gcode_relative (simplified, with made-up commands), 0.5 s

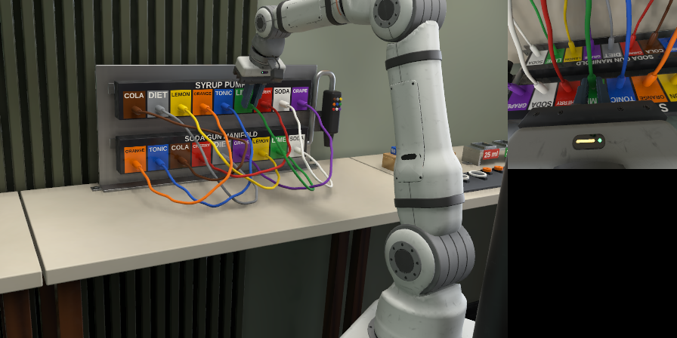R 598 -237 207, 42 -24 -88, 48 88 -1, 14. Base. Camera -146 845 421, 53 -80 -28, -82 -57 5

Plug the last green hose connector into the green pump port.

G91 G1 X22.3 Y-12.5 Z0.5 A0.3 B0.1 C0.1 S0.2
